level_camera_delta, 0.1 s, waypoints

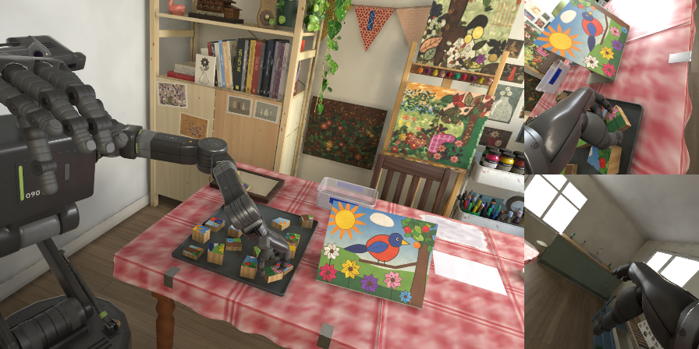R -160 152 318, 56 77 -31, 70 -63 -32, 96, tips 15 -12 123, 21 106 124, 4 106 125, -13 107 122, -28 104 102. L 109 658 815, 0 100 0, -91 0 -41, 25, tips 15 -19 124, 15 -74 125, 7 -44 67, -10 -41 60, -21 -40 54. Base. Camera 702, 5 41 91, 99 -12 0

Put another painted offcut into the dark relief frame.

R500500500t500500500i500500500m500500500r500500500l500500500 L498469515500500500486t500495499i500506499m500500500r500500499l500501501 B500500500
